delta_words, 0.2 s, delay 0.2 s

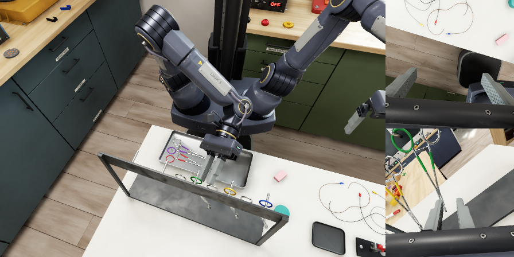R 22 609 264, -43 31 -85, -69 49 53, 22. L 452 512 348, 0 100 0, -99 0 12, 110. Camera 730, -2 82 58, 100 3 0

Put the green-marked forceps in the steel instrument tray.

R left 4 up 3 near 32 tipnear 8 ccw 9 tipleft 12 L right 0 tipaway 0
